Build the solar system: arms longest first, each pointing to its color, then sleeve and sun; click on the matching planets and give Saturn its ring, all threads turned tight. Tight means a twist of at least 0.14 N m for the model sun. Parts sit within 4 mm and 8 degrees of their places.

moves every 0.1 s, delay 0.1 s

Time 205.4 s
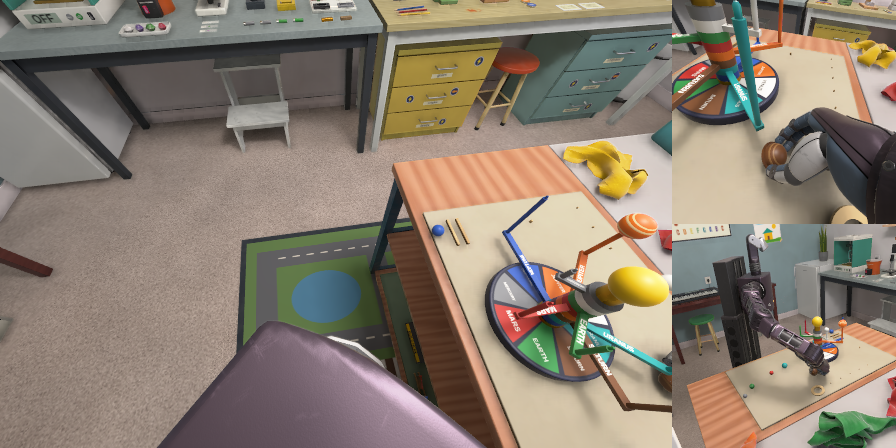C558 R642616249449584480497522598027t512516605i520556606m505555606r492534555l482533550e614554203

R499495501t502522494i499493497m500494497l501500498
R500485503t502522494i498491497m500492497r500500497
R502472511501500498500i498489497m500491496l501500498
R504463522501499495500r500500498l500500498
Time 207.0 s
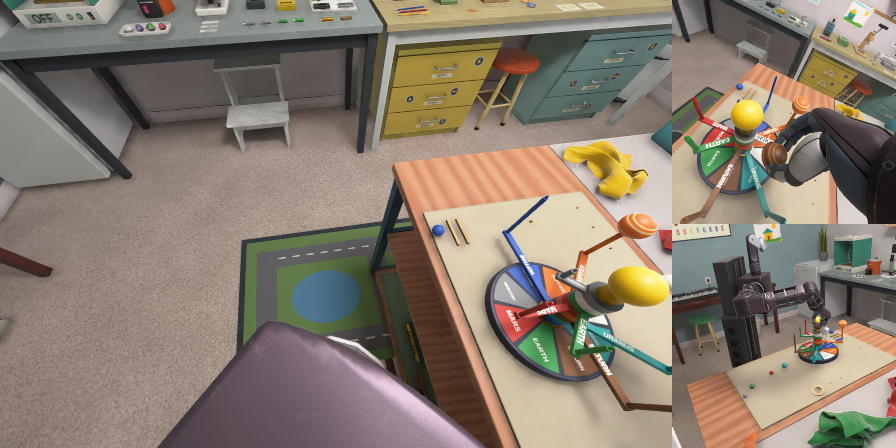C558 R621571266471594484495515599024t512519604i520556605m505555605r492535548l482535543e611536190

hold
Rt503520494r499501499 B500500499
B500501493
B501502482
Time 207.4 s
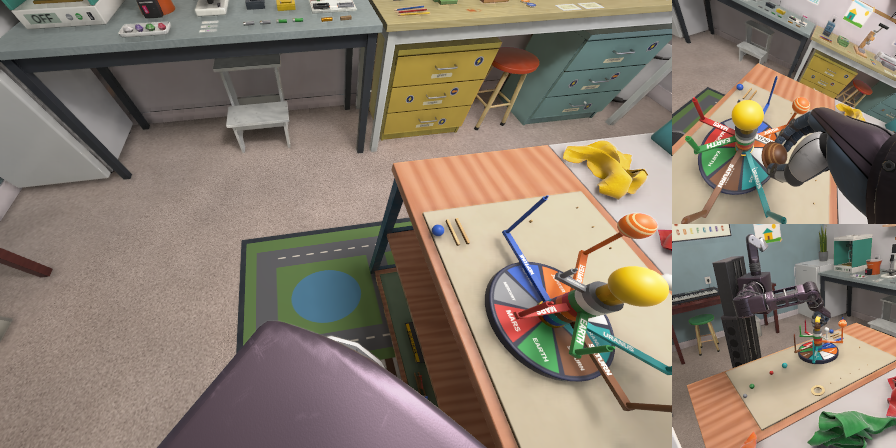C558 R620571266471594484495515599024t513520604i520557605m506555605r491536547l482536543e611536190

B502503469
B503504456
B503505445
B504506436
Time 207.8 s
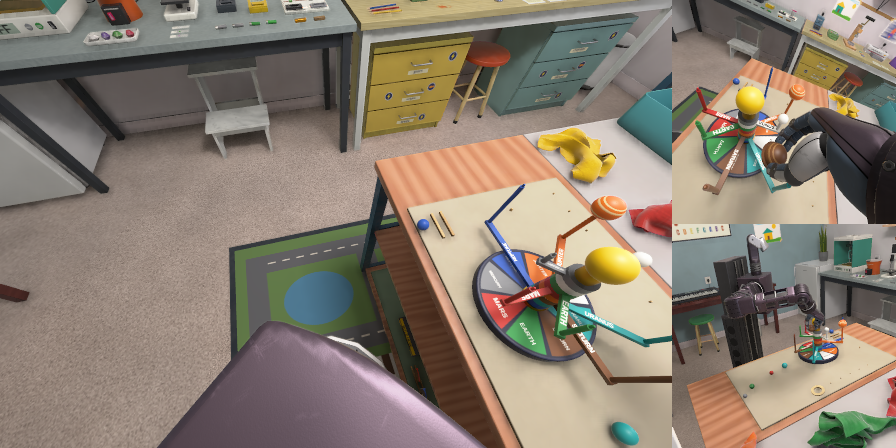C558 R620571266470594484495515599024t513520604i520557605m506555605r491536547l482536543e611536190

B504507429
B504507424
B504507421
B505507422
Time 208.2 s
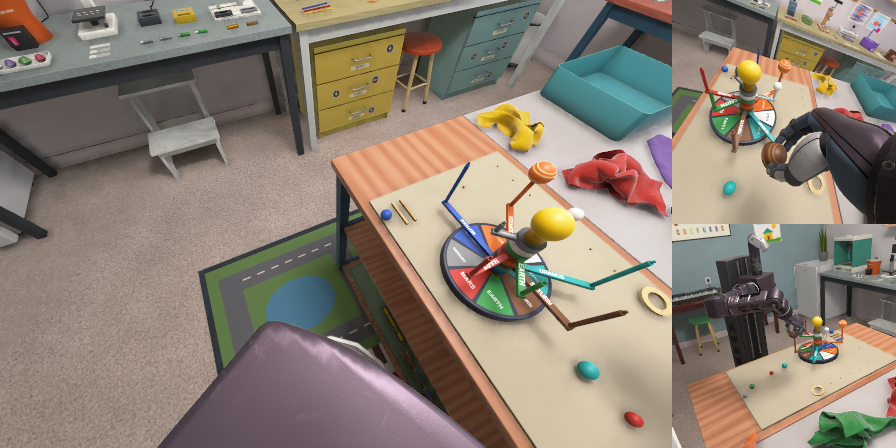C558 R620571266471594484495515599024t513520604i520557605m506555605r491536547l482536543e611536190

B505507423
B504507428
B503506436
B503505445
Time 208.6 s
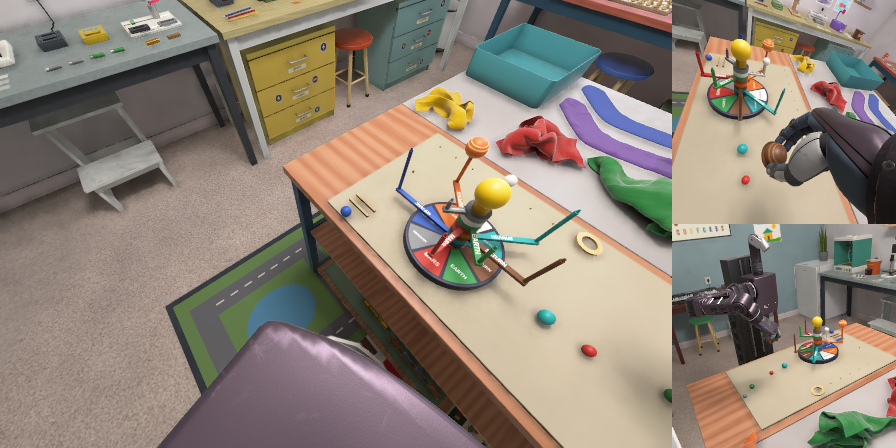C558 R620571266470594484495515599024t513520604i520557605m506555605r491536547l482536543e611536190

B503504455
B502503467
B501502480
hold
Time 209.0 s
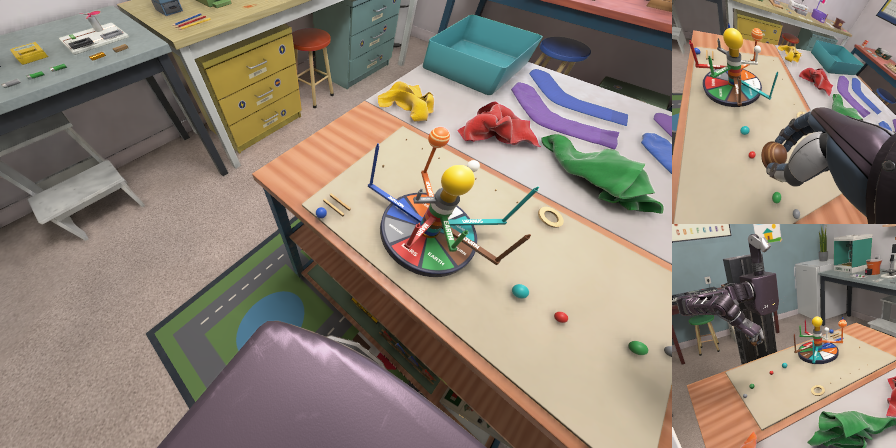C558 R620571266470594484495515599024t513520604i520557605m506555605r491536547l482536543e611536190

hold
Rt501520494
hold
hold
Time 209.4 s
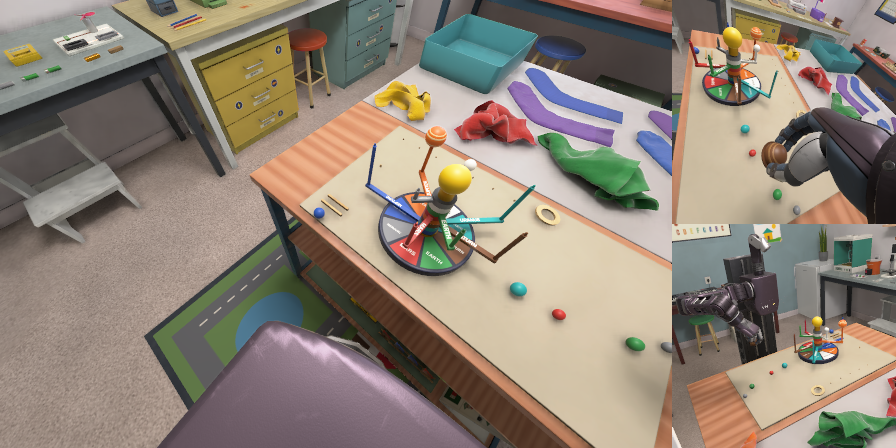C558 R620571266471594484495515599024t513520604i520557605m506556605r491536547l482536543e611536190

R491500506501499498500
R483501512502498495500
R471501521504497491500
R462501527505497489500
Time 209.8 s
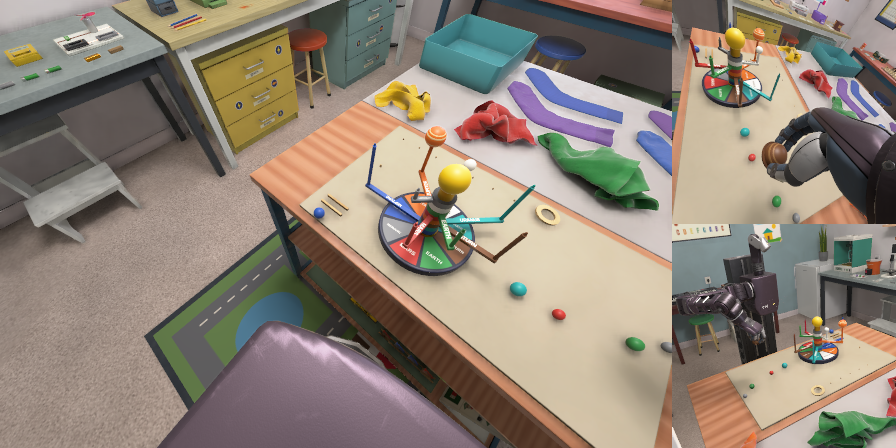C558 R615571271477596486493513599024t512520604i520557605m506556605r491536547l482536543e612536191

R454501532507496488500
R453501534507495487500e503489519
R452501535508494487500e502484526
R452501535508494487500
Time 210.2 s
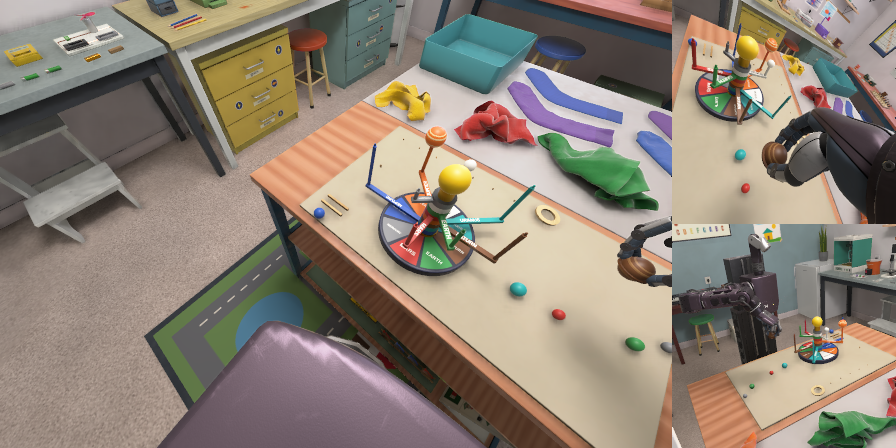C558 R597572284495600494488505599024t512520604i520557605m506556605r491536547l482536543e613532199

R453502533508494488500
R457502531508494489500
R466502524506495491500
R476501516505497494500
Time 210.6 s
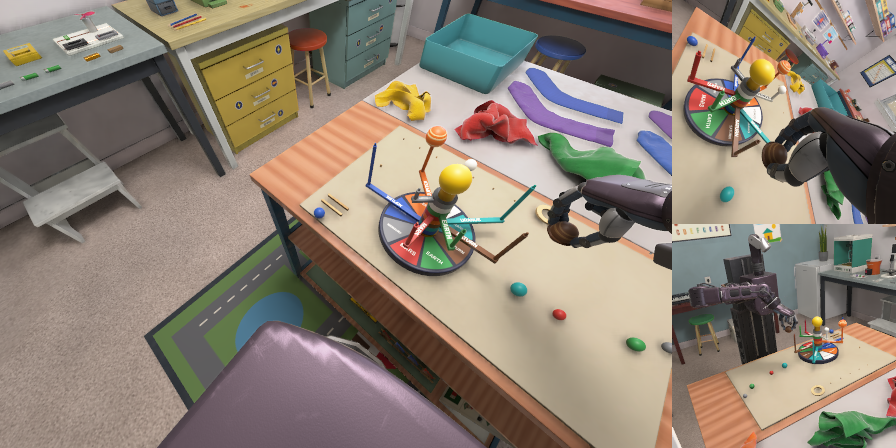C558 R581572297511599504481498598024t512520604i520557605m506556605r491536547l482536543e613526213

R487501508
hold
hold
hold
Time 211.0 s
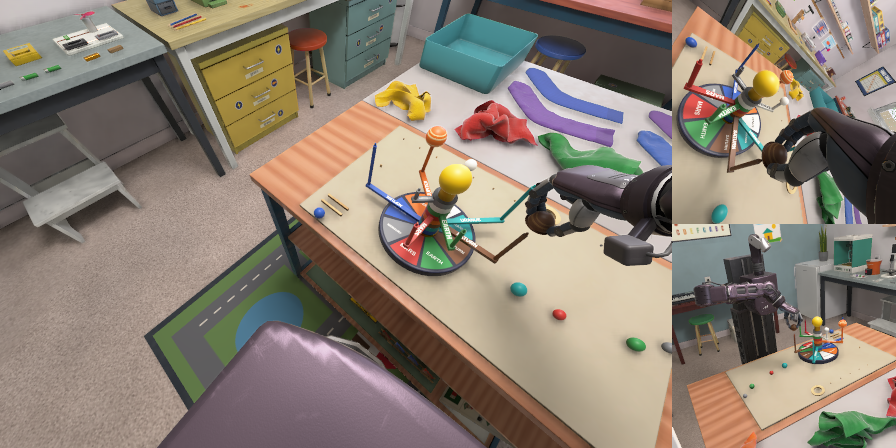C558 R578572299513599507480496598024t512520604i520557605m506556605r491536547l482536543e612526216

R500503501498500500500
R500506501496500501500
R500510501496500501500
R499512500e500499501
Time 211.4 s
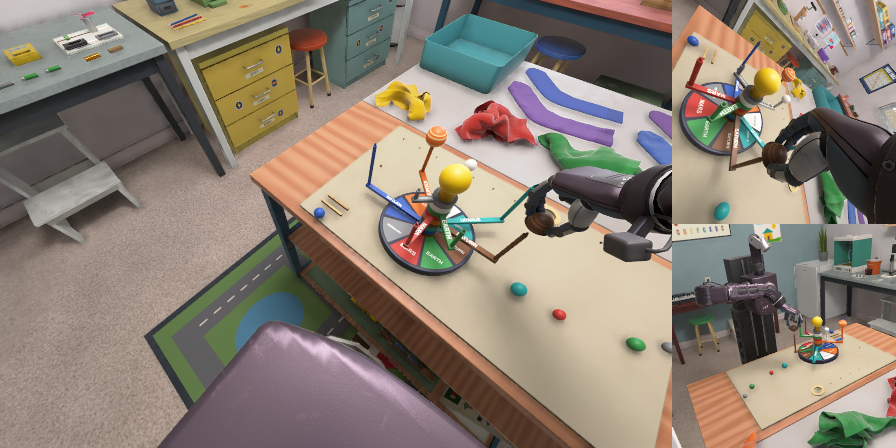C558 R579574299512599503480500598024t512520604i520557605m506556605r491536547l482536543e612526217

R499512500
R499510500
R499506500t503520494
R499503500
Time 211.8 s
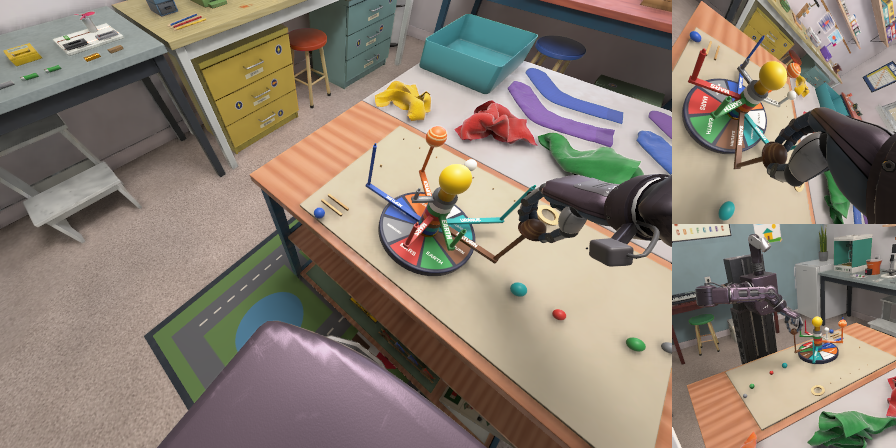C558 R579577299512599503480500598024t512520604i520557605m506556605r491536547l482536543e612527218

hold
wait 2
Rt502515496i499492498m499493497
Rt501505499i500497499m500498499
Rt500499500i500501500m500501500
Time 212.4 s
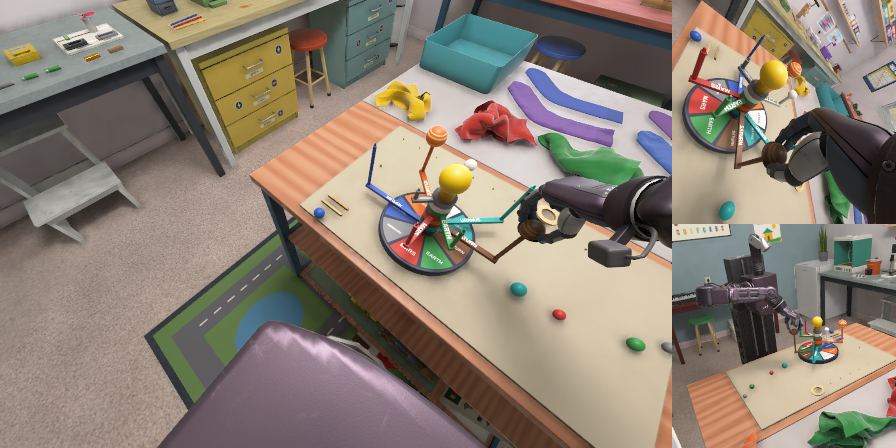C558 R579577299512599503480500598024t513519604i520557605m505555605r491536547l482536543e613527218

Rt500497500i500503500m501504500
Rt500495500i500505500m500505500
Rt500491500i499511500m500511500r500500503l500498502
Rt500494500i500508500m500509500r500499503l501497503
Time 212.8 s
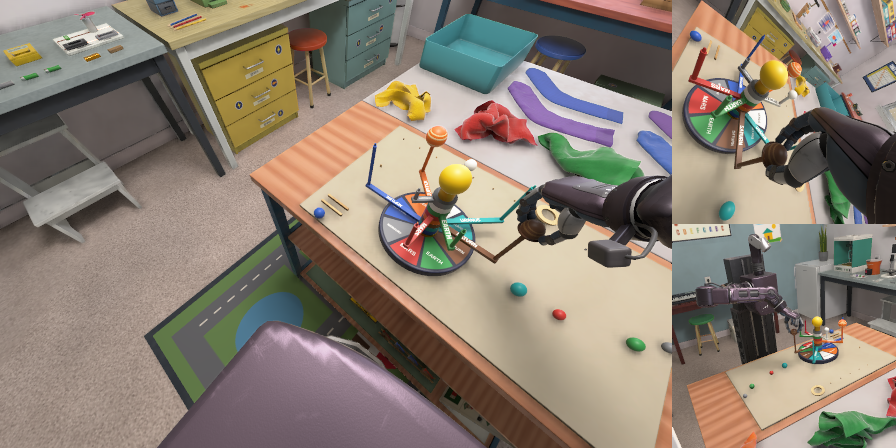C558 R579577299512599503480500598033t513515604i520561605m506560605r491536547l482535543e612527218

Rt500498500m500505500r500498506l500499503
Rr500500504l500500502
Ri500499500r500500503l500500502
R499500500r500500502
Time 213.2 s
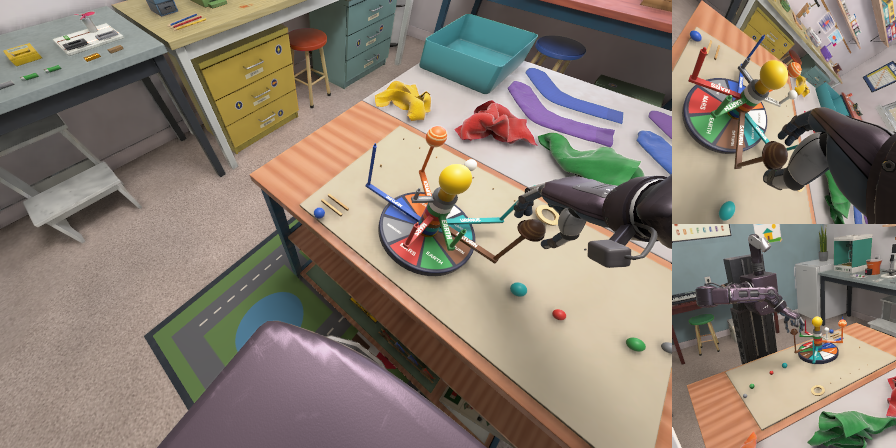C558 R579577299512599503480500598043t513511604i520568605m506567605r491534553l481534546e612527218

R499496499499500503500r500500502
R499491499498500506500t500506500i500494500m500494500r500499502l501500503
R499489499498500508500t500512500i500488500m500488500
R499490499499500508500t500512500i500487500m500488500
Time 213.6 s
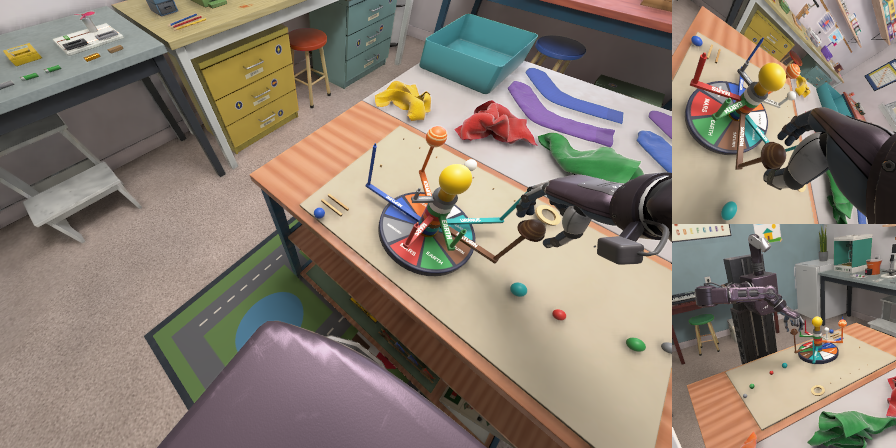C558 R579575299507600501480500598037t513514604i520564606m506564605r491534555l482533549e612526217

R499495499499500506500t500511500i500487500m500488500l500500501
Rt500509500i500494500m500495500
Rt500503500i500495500m500495500
Rt500504500
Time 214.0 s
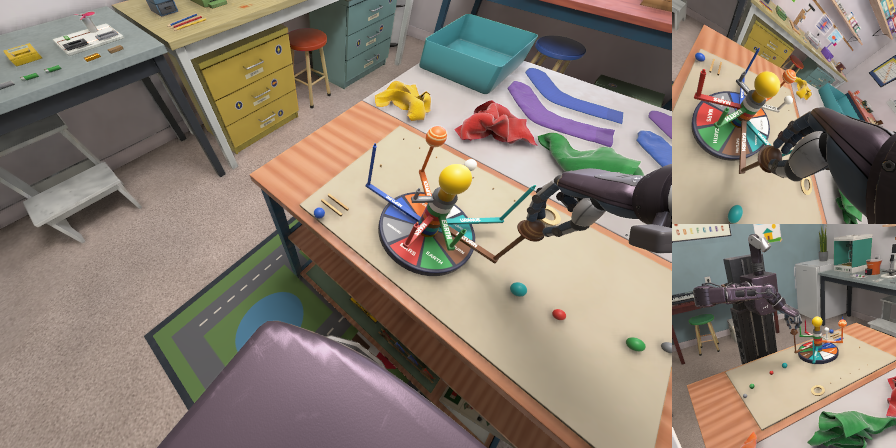C558 R578573298500600500479500598011t513528605i520550606m506552605r491533555l482533550e613527216

Rt500507497i499494498m500495498l500500499
R499502500t500502500i500500499m500499500l501500500
Ri500501500
hold
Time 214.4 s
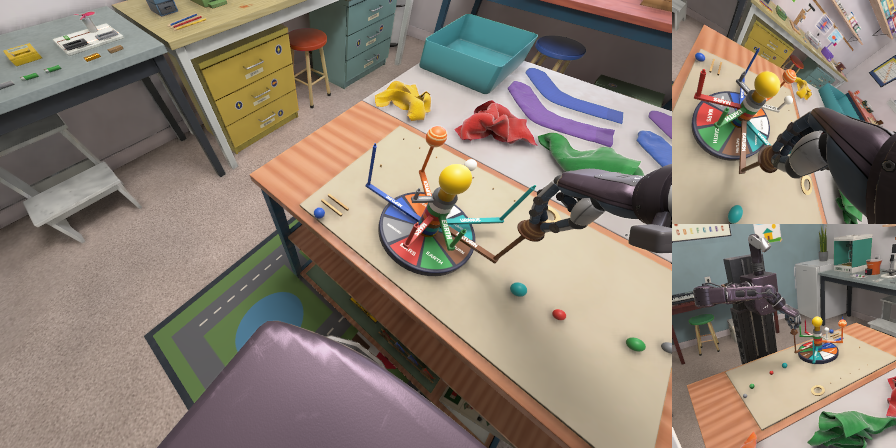C558 R578573298500600500479500598003t513532604i520547605m506548605r491533555l482533550e613527216

hold
R499502500
R499505500
R499509500
R499512500
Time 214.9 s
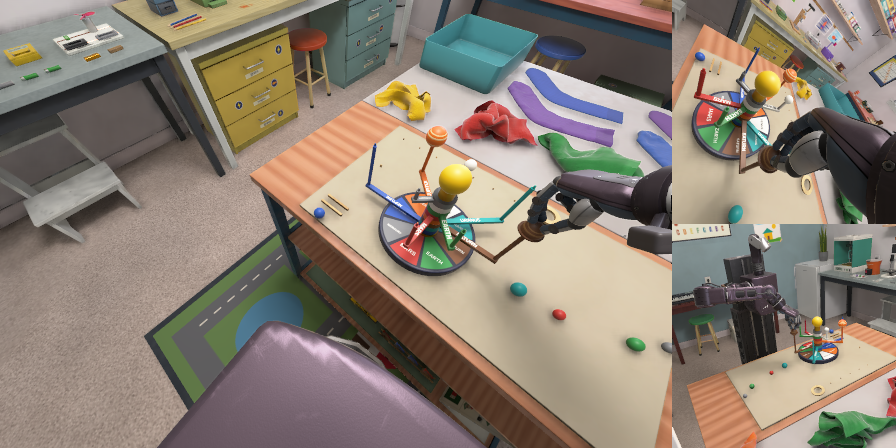C558 R579574298500600500479500598006t513530605i520549605m505548604r491533555l483533550e613527216

R499514500
R500514499m500504503
R500516499m500505504
hold
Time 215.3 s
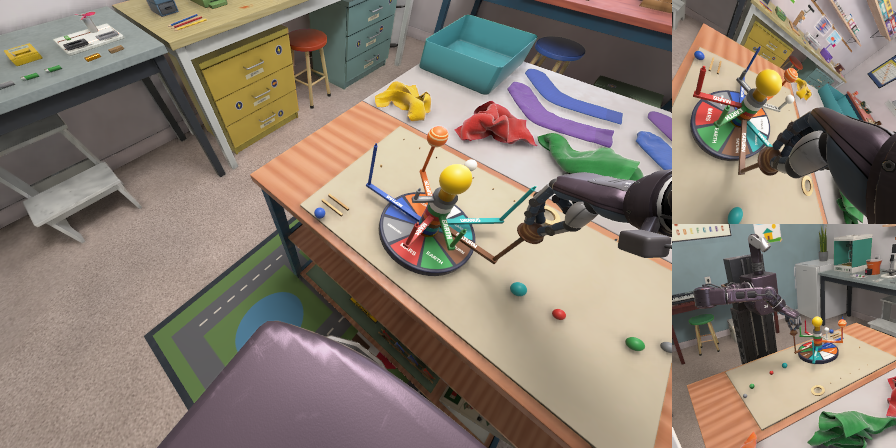C558 R579575299501600501479499598006t513529605i520549605m505546602r491533555l483533550e614528216

R500516500t500502500m500506505
Rm500507506
Rm500508506
Rt500503500m501509507
Rt501503499
Rt501504499m501510507
Rm501511508
Rm501512508
Rt501505499m501514508
Rm501515508
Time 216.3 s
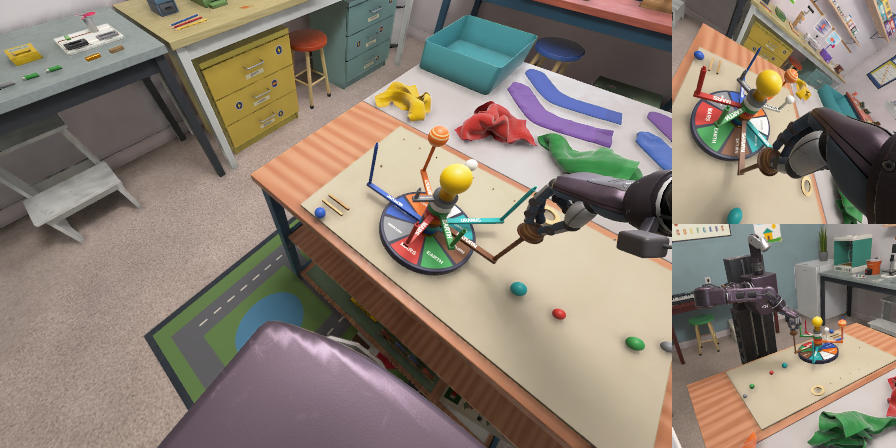C558 R579575299501600502479498598006t513529605i520549605m505545603r491533555l483533550e614528216

Rt501506499m501516509
hold
Rm501517508
Rt501506498
Rm501518508
Rm501519508
R501518500
R501519500m501520508
hold
Rt500506499
Rm501520509
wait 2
R500508500m501521508
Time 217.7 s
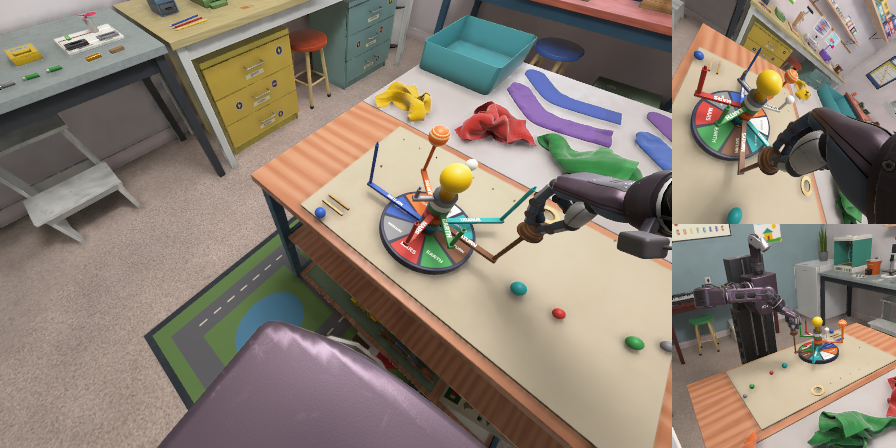C558 R579575299501600502479498598005t513530605i520549605m505546603r491533555l483533550e614529217

R501498500t500500498i500505500m501527507
R503494502t500497499m501527506
R506490504t500494499m500501498e498492499
R515499506500501500500t500488501i500508500m499492496e500497498
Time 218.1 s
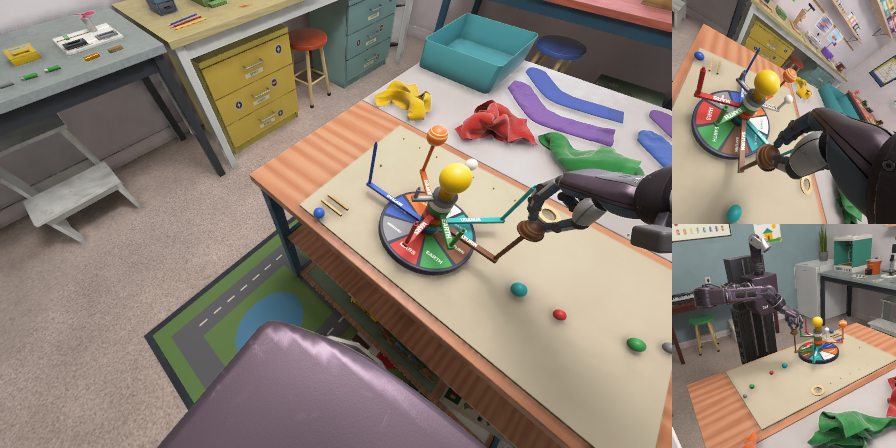C558 R580572299500600500479500598020t512529603i520553605m506571610r491533555l483533550e612527215

R524513508i500506500m499489496
R526528503t500487501i500510500m500500497
R522538496t500493501i500505500m500501499
R515544486t500494500i500506500m500504499
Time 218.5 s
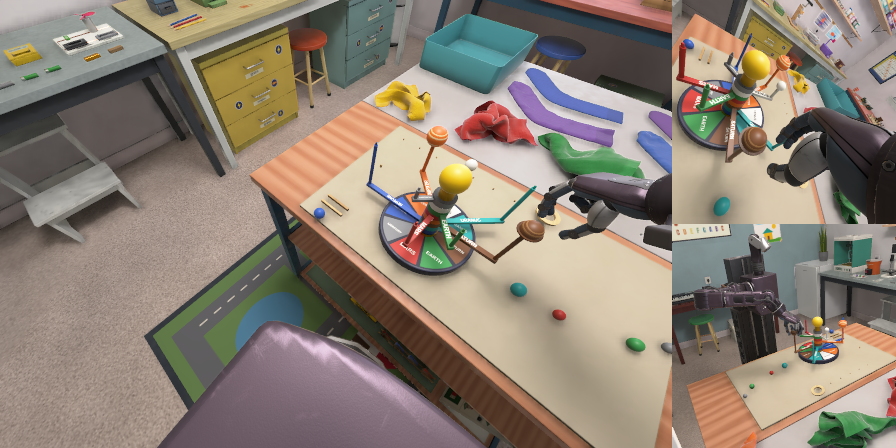C558 R589581300500600500480500598034t512517604i520563605m505564606r491533555l483533550e614532214

R509547480i500503500
R505549476e502520479
R503548477t500499500e501517480
R501540480500499499500e500515484
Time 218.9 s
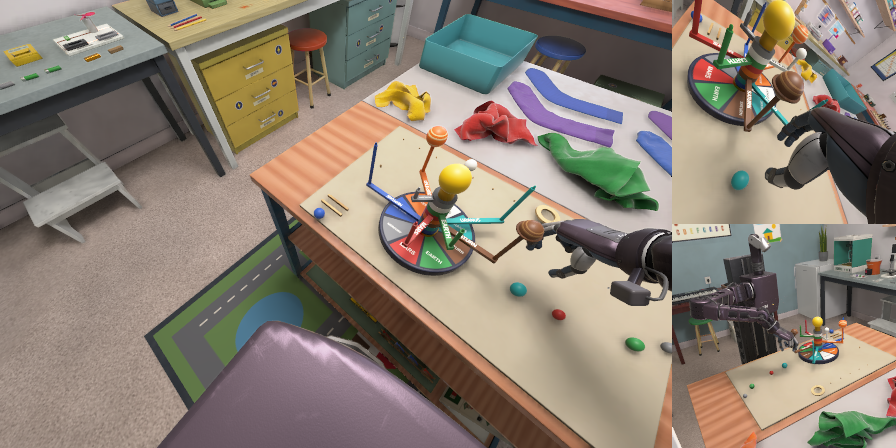C558 R593600291500600500480500598039t512514604i520565605m505566605r491533555l483533550e615541207

R500529485e499511490
R499516492
hold
hold
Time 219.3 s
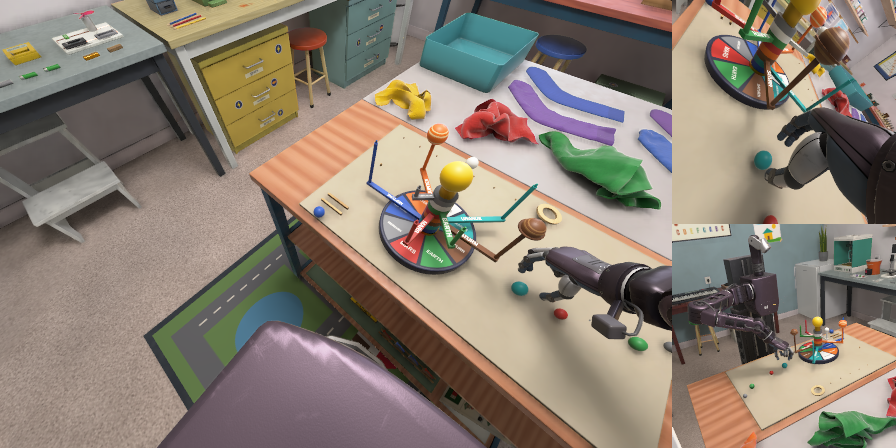C558 R593606287501600500479500598040t512513604i520565605m505566605r491533555l483533550e615543204

hold
R499508501
R498515501500500501500
R498521501
R498521501t500505500i500495500m500495500
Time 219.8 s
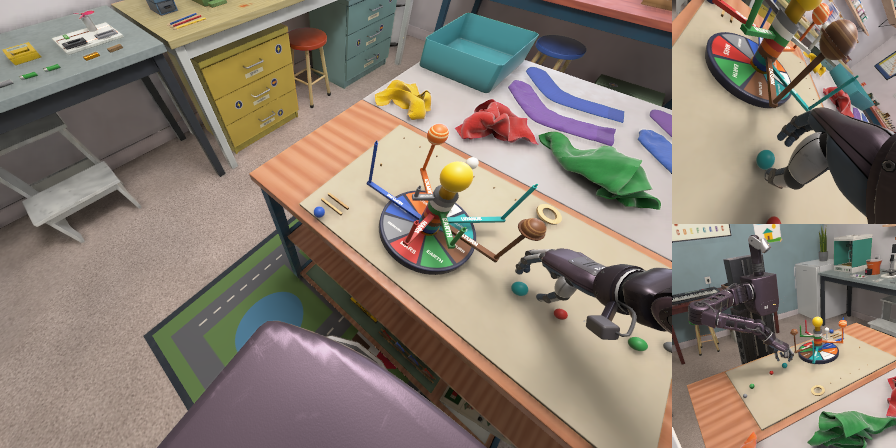C558 R593610288500600500479500598040t512513604i520565605m505566605r491533555l483533550e615545205

R499518501
R499513500t500505500i500495500
R499508500t500504500i500495500m500495500
Rt500504500i500495500
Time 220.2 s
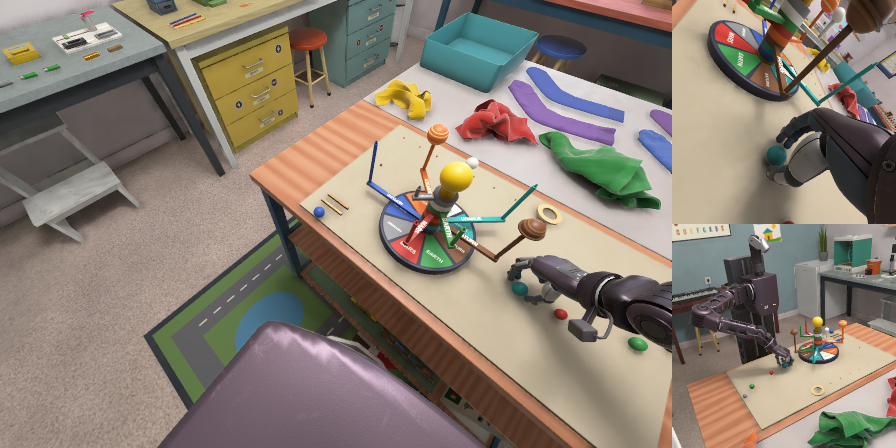C558 R593616288500600500479500598030t512518604i520560605m505561605r491533555l483533550e615547206

Ri500495500m500495500
Rt500504500i500494500m500495500
Rt500499500i500499500m500495500
Rt501506499i499497499m500499499
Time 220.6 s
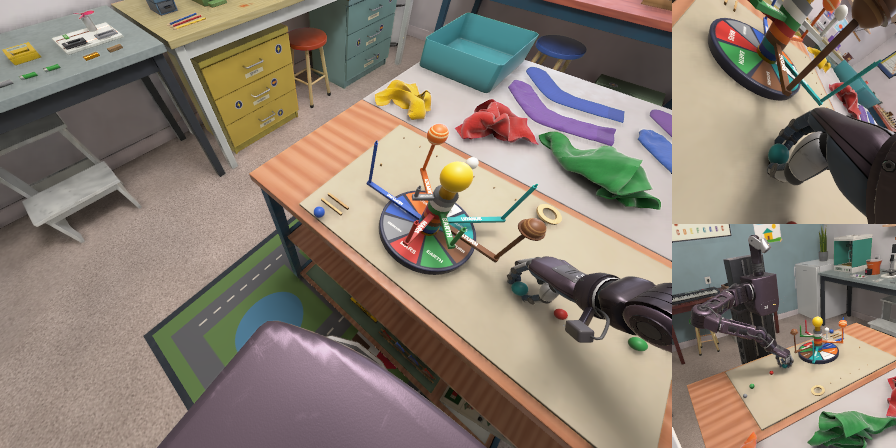C558 R593617288500600500479500598023t512520605i521555606m505556605r491533555l483533550e615547206

Rt501513497i499495498m500497498r500500498l500500498
Rt502519495i499493498m500495498
Rm500494498r500500497l500500498
R499496500i498491497m500492497l500500498
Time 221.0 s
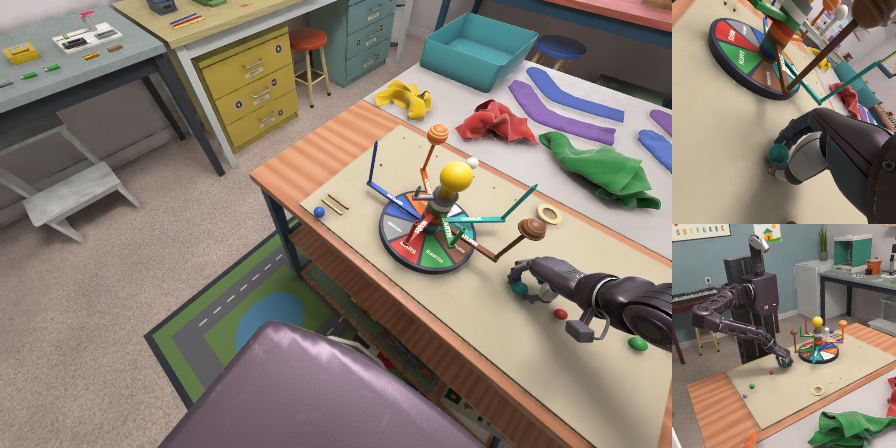C558 R593617288500600500479500598021t512522604i520555605m505556605r491533554l482533548e615547206

R499487501r500500498
R498475505500502500500r500500498l501500498
R498465512500504500500
R498459519500506500500r500500498l500501498e499479512
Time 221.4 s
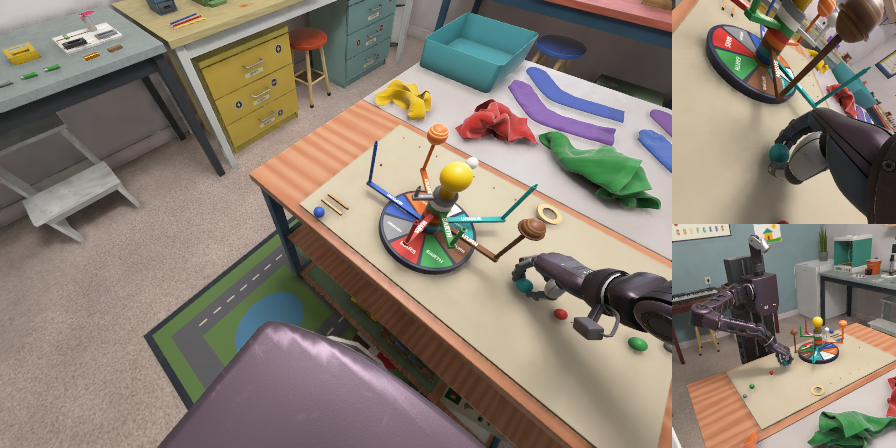C558 R593610289500600500481500598021t512522604i520555605m506556605r492533551l482533546e615544206

R498457525500508500500
R497458528500509500500r500501498l500500498
R497457529500509500500
R496458530500509500500r500501498l500501499
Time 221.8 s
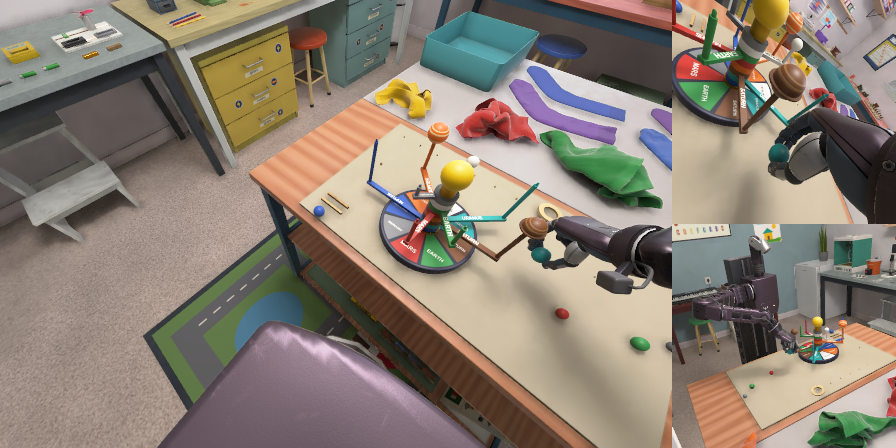C558 R592591299499600500492500600021t512522604i520555605m506556605r492534549l482534544e614534214

R496460532500510499500
R497466536500510499500
R499474539500510500500e489479537
R500483538500509500500i499491498r500501499l500500499
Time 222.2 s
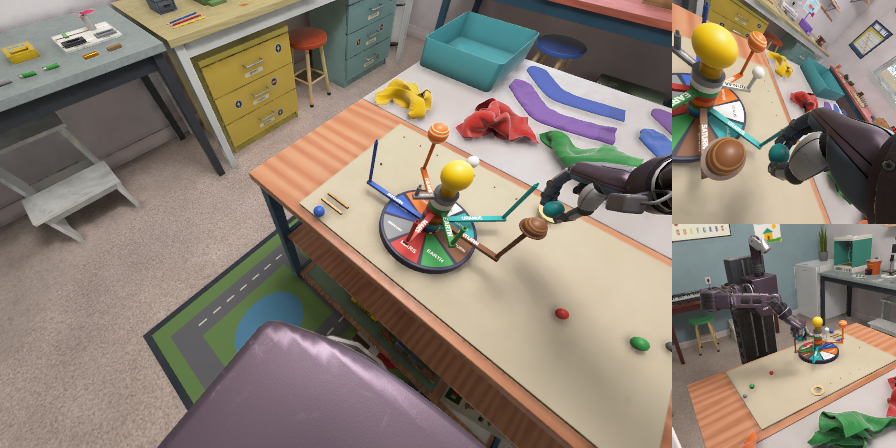C558 R591576312500600500505500600021t512522604i520555605m506556605r492534548l482535543e611526228

R500492530500507499500
R500498519501504500500
R500500508501502500500
hold
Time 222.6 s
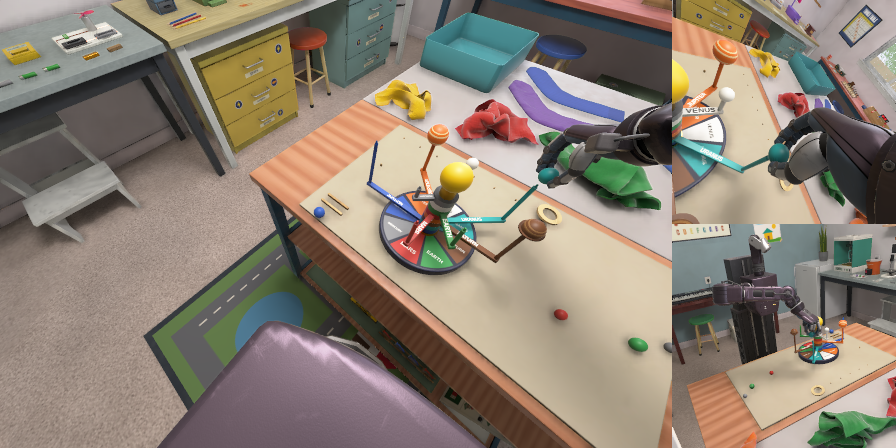C558 R592573323499600500514500599021t512522604i520555606m506556605r492535547l481535542e608525235

hold
R498500500
hold
hold
hold
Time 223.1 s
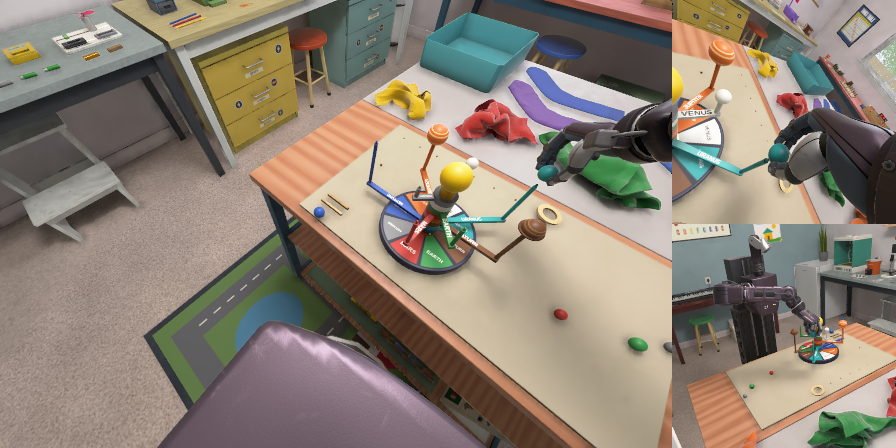C558 R592573323500600500514500599021t512522604i520555606m506556605r492535547l481535542e608525236

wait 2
R499505500
R499510499500500499500
R499512499
R498510500
R498508500
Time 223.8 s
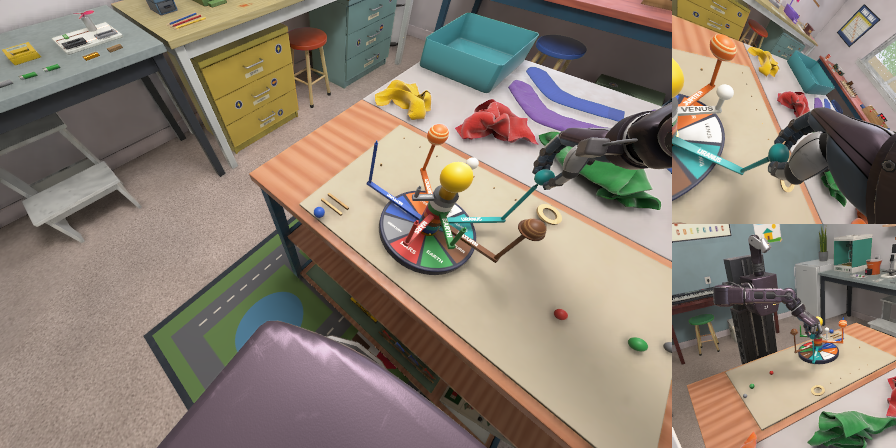C558 R592577323500600500514500599021t512522604i520555606m506556605r492535547l481535542e609527236

R498507500
hold
hold
hold
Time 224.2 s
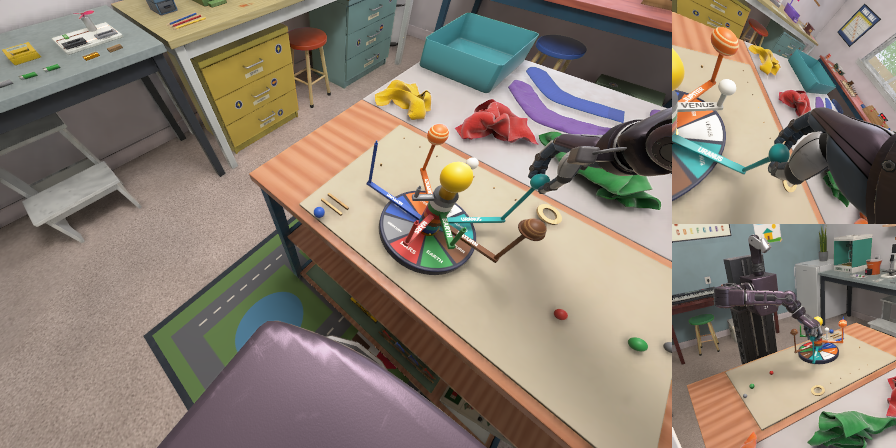C558 R592579323500600500514500599021t512522604i520555606m506556605r492535547l481535542e609528236

Rt501508498i499496499m499496499
Rt501500500i500499500m500499500
Rt500498500i500502500m500502500
Rt500496500i500504500m501504500
Rt500496500i500505500m500505500
Rm500504500
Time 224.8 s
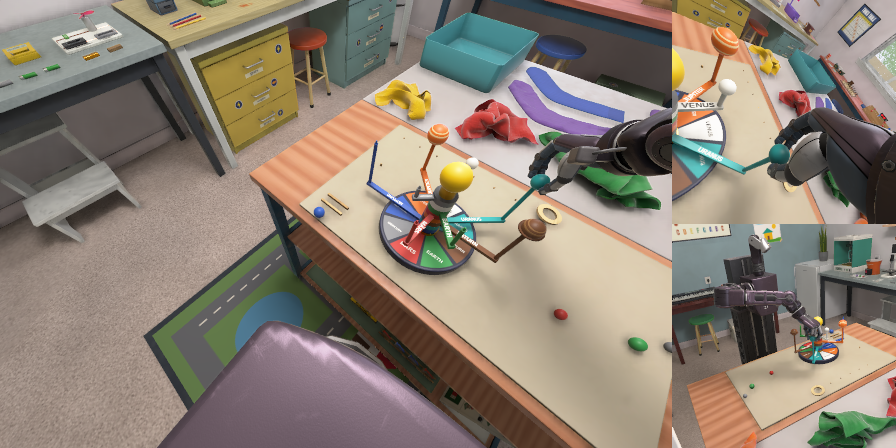C558 R592579323500600500514500599027t512519604i520558606m506559605r492535547l481535542e609528236

Rt501499500i500504500m500502500r500499503l500499503
hold
R499497500i500501500r500499506l501499505
R499492499l501499502
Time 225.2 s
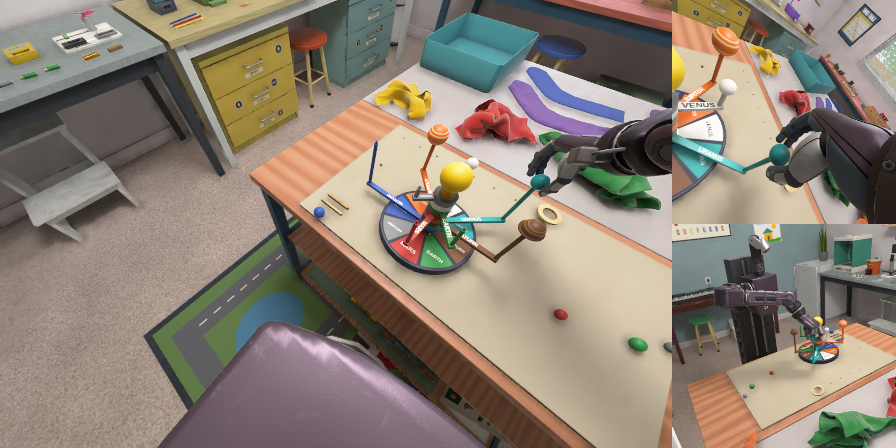C558 R592579323500600500514500599033t512517604i520562606m506562605r492534550l481534545e609528236

R499487499t500505500i500493499m500495500r500500505l501499504
R499487499
R499491500i500494500m500495500
R498496500t500504500i500496500m500495500l500500501
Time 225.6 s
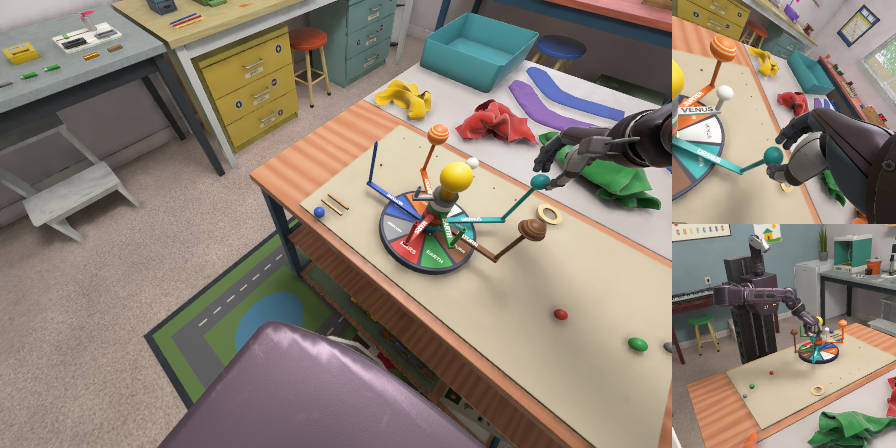C558 R592574323500600500514500599023t513521604i520556605m506557605r492534555l482533549e608526235

R498500500t500504500i500496500m500495500
Rt500504500i499495500m500495500
Rt500504500i499495500m500495500
Rt500504500i500496500m500495500
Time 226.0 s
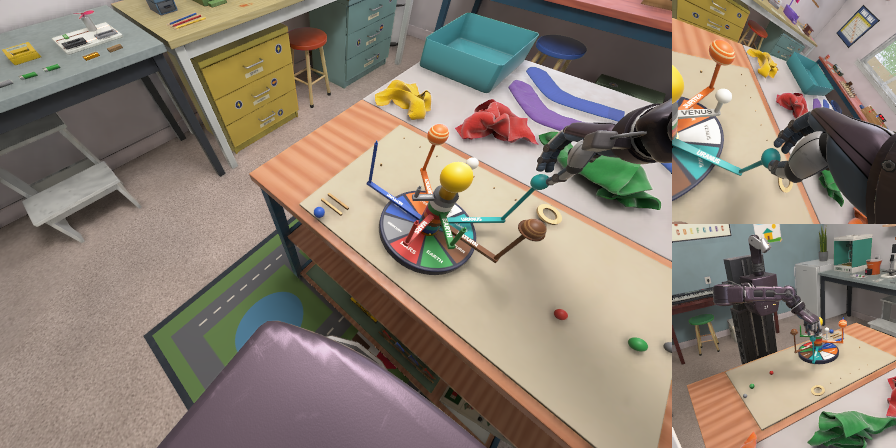C558 R592573323500600500514500599014t513525604i520551605m506552605r492534555l482533550e608526235

R499502500t500504500
Rt500504500
R499504500t501509497i499495498m499495498r500500499l500500499
R498507499t501509497i499495498r500500498l500500498
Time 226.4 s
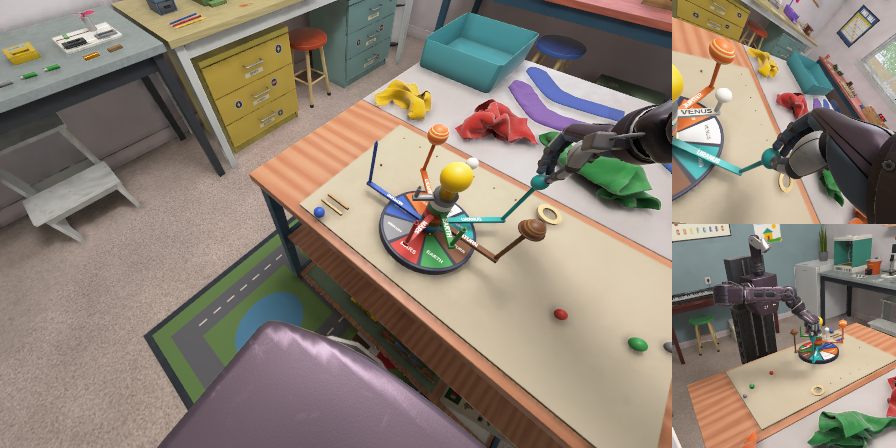C558 R592574323500600500514500599005t513530604i520548605m506547605r492534555l482533550e608526236

R498509499t500505498i499496499
R498512499r500500498l500501498
R499515500r500500498
R499517500
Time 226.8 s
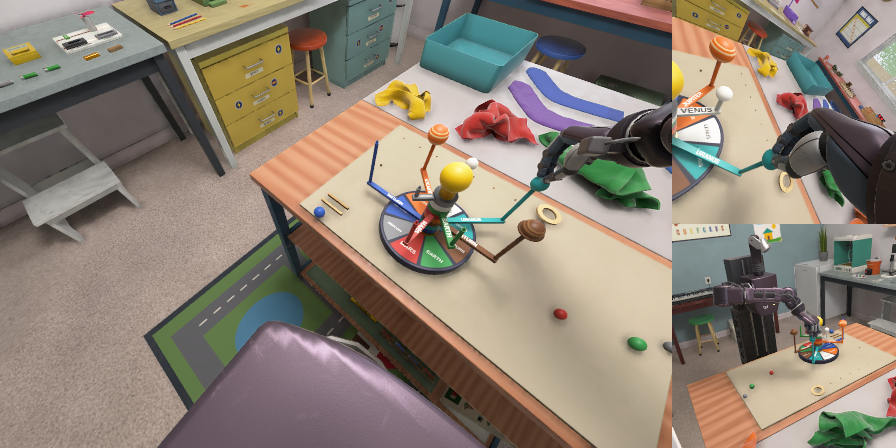C558 R592575323501600501514499599001t512531603i519543604m505547604r492534553l482533548e609527236

R499518500
hold
hold
hold
R499508500e499497500
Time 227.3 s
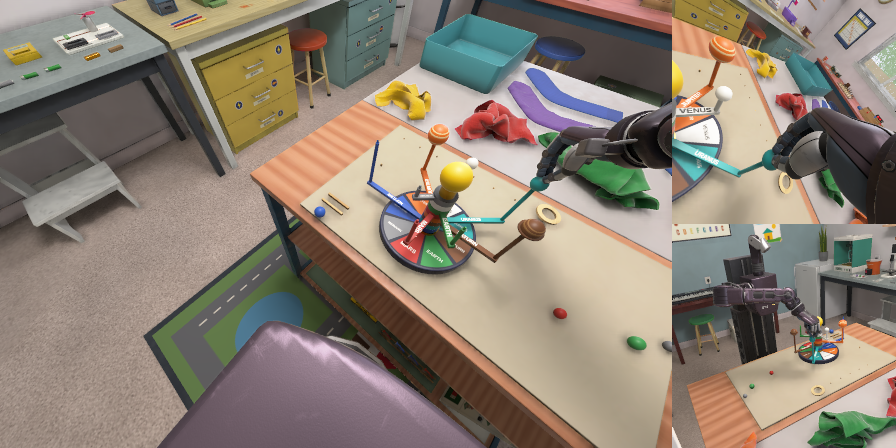C558 R593575324501600502514498599001t512531603i519543604m505547604r492534552l482534547e609527237

R499499499e498492498
R499492496t501502500i501503501m500499500r500500501l501500501
R499488489t500496501i501508502m501505501r500500502l501499502
R501492474500501500500t500487501i501514501m501513501
